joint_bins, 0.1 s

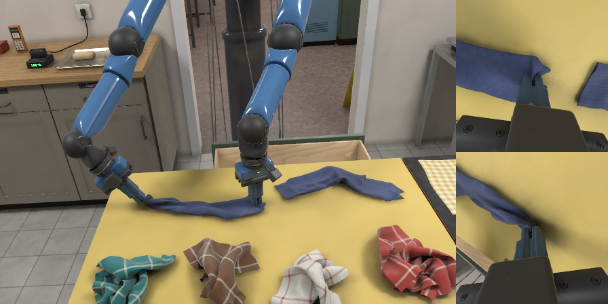R joints 25 49 14 32 -81 -50, 591 -327 835, 0 57 -82, 26 -79 -55, 3. L joints -22 44 29 0 -73 -135, 609 0 819, 0 0 -100, -39 92 0, 3. Torso joints 742. Base. Camera 1493 -18 1547, -84 -4 -54, -1 100 -7

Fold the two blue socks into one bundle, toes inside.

127 114 158 127 118 137 0 127 124 139 127 123 132 0 129 128 128 128
